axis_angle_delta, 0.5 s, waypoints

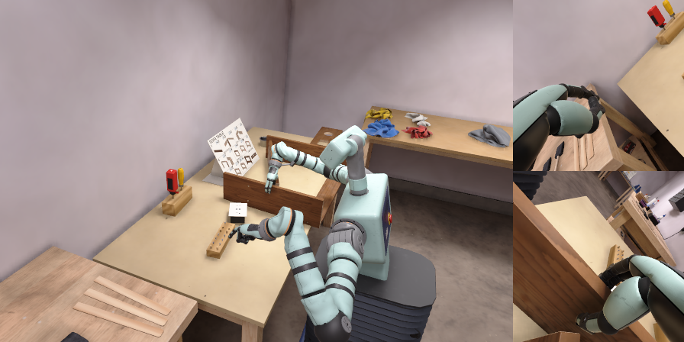R 528 -267 856, 4 6 -100, 4 100 6, 37, tips 13 15 104, 17 64 105, 4 64 105. L 378 398 1053, 26 0 -97, -97 0 -26, 0, tips 28 -65 79, 24 -92 102, 5 -34 54. Base. Camera 31 1195 1787, 32 -82 -47, -92 -39 4

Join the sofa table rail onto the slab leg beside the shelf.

right position: 0.0 0.0 5.8; gripper: 3.7; thumb: 0.0 0.0 0.0; index: 0.0 0.0 0.0; middle: 0.0 0.0 0.0
left position: 0.0 0.0 0.0; thumb: 0.0 -0.1 0.0; middle: 0.0 0.0 0.0
base: 0.0 0.0 0.0
